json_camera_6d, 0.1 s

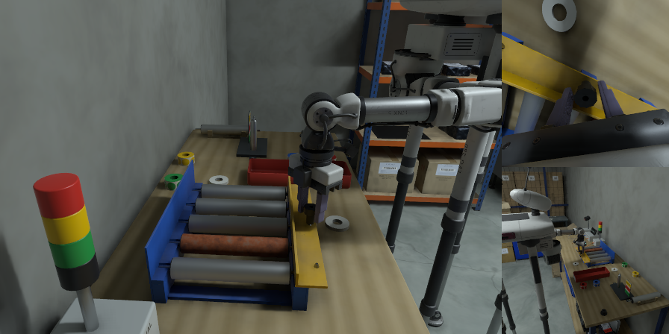R 130 97 769, -1 90 43, 59 35 -73, 40. Base. Camera 500, 1 -91 -42
{"arm": {"position": [0.130, 0.097, 0.769], "rotation": [0.808, -0.246, 0.535, 0.589, 0.348, -0.729], "gripper": 0.040}, "base": [0.000, 0.000, 0.000]}

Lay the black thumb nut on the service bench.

{"arm": {"position": [0.130, 0.097, 0.769], "rotation": [0.990, -0.058, 0.129, 0.141, 0.422, -0.896], "gripper": 0.040}, "base": [0.000, 0.000, 0.000]}
